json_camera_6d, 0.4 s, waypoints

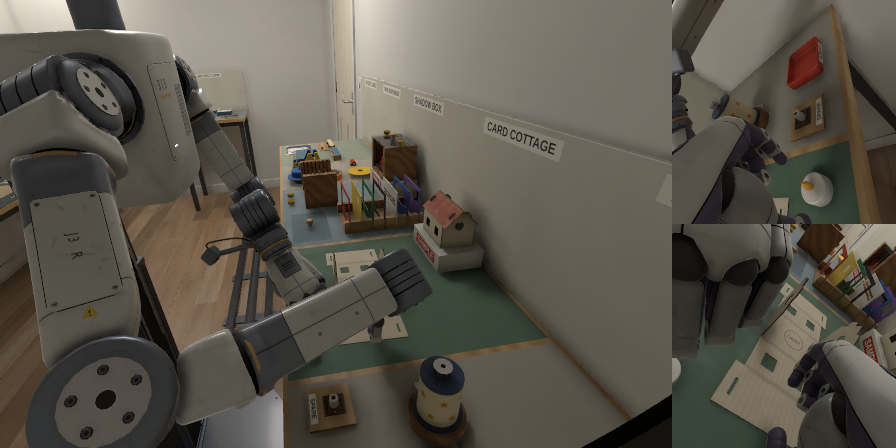R 64 187 634, 4 84 54, -11 -53 84, 27, tips 16 18 106, 16 76 108, 6 43 75, -10 40 66, -21 39 60. L -54 183 605, 26 86 44, -52 -25 81, 35, tips 15 -12 124, 15 -80 125, 6 -44 74, -10 -40 66, -22 -39 60. Base. Camera 504, -5 -88 -47
{"right": {"position": [0.064, 0.187, 0.634], "rotation": [-0.993, 0.095, -0.071, -0.111, -0.533, 0.839], "gripper": 0.027, "thumb": [0.016, 0.018, 0.106], "index": [0.016, 0.076, 0.108], "middle": [0.006, 0.043, 0.075], "ring": [-0.010, 0.040, 0.066], "little": [-0.021, 0.039, 0.060]}, "left": {"position": [-0.054, 0.183, 0.605], "rotation": [-0.811, 0.442, -0.384, -0.524, -0.253, 0.813], "gripper": 0.035, "thumb": [0.015, -0.012, 0.124], "index": [0.015, -0.080, 0.125], "middle": [0.006, -0.044, 0.074], "ring": [-0.010, -0.040, 0.066], "little": [-0.022, -0.039, 0.060]}, "base": [0.000, 0.000, 0.000]}

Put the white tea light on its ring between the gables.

{"right": {"position": [0.064, 0.187, 0.635], "rotation": [-0.993, 0.094, -0.071, -0.110, -0.533, 0.839], "gripper": 0.026, "thumb": [0.016, 0.018, 0.106], "index": [0.016, 0.076, 0.108], "middle": [0.006, 0.043, 0.075], "ring": [-0.010, 0.040, 0.065], "little": [-0.021, 0.039, 0.059]}, "left": {"position": [-0.047, 0.223, 0.619], "rotation": [-0.807, 0.448, -0.385, -0.557, -0.358, 0.750], "gripper": 0.030, "thumb": [0.015, -0.015, 0.124], "index": [0.015, -0.076, 0.125], "middle": [0.006, -0.044, 0.074], "ring": [-0.010, -0.040, 0.066], "little": [-0.021, -0.039, 0.060]}, "base": [0.000, 0.000, 0.000]}
